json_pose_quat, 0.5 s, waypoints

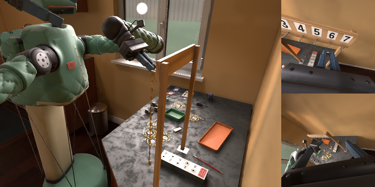R 513 -578 743, 78 37 -50, 17 -90 -40, 110. L 686 -358 550, 77 -28 -57, -34 -94 0, 13. Camera 785 -998 749, -19 88 -43, 98 22 2
{"right": {"position": [0.513, -0.578, 0.743], "rotation": [0.221, -0.867, 0.016, -0.447], "gripper": 0.110}, "left": {"position": [0.686, -0.358, 0.550], "rotation": [0.081, 0.874, -0.151, 0.454], "gripper": 0.013}}

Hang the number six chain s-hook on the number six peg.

{"right": {"rotation": [0.221, -0.866, 0.015, -0.448]}, "left": {"position": [0.701, -0.363, 0.548], "rotation": [0.081, 0.874, -0.151, 0.455], "gripper": 0.000}}
